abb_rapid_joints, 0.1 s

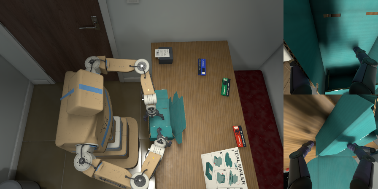R joints 96 27 -114 97 -36 -3 36, 465 -89 70, 26 46 -85, -57 78 25, 93, tips 0 -56 148, 0 53 141. L joints 93 3 -115 88 -57 -3 -5, 391 48 6, 10 -14 -99, 100 1 10, 113, tips 0 71 144, 0 -59 147. Torso joints 463. Base. Camera 337 -390 1501, -2 39 -92, 100 -1 -3
T_ROB_R: MoveAbsJ [96.3,26.9,-114.5,96.7,-36.0,-3.2,36.4], vmax, fine, tool0;
T_ROB_R: g_MoveTo 92.7;
T_ROB_R: Set_thumb [0.0,-56.2,148.0];
T_ROB_R: Set_index [0.0,53.2,141.4];
T_ROB_L: MoveAbsJ [92.7,2.9,-114.7,87.8,-56.9,-3.0,-4.7], vmax, fine, tool0;
T_ROB_L: g_MoveTo 112.8;
T_ROB_L: Set_thumb [0.0,70.9,143.5];
T_ROB_L: Set_index [0.0,-58.6,147.0];
Set_torso [463.2];
Set_base [0.0,0.0,0.0];

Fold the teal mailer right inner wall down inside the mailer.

T_ROB_R: MoveAbsJ [96.6,27.3,-115.2,96.1,-34.6,-1.7,34.4], vmax, fine, tool0;
T_ROB_R: g_MoveTo 64.3;
T_ROB_R: Set_thumb [0.0,-52.2,148.3];
T_ROB_R: Set_index [0.0,29.2,145.4];
T_ROB_L: MoveAbsJ [94.0,2.3,-116.1,88.1,-55.7,-2.0,-3.6], vmax, fine, tool0;
T_ROB_L: g_MoveTo 95.4;
T_ROB_L: Set_thumb [0.0,58.6,146.6];
T_ROB_L: Set_index [0.0,-57.6,147.1];
Set_torso [461.8];
Set_base [0.1,-0.1,0.0];
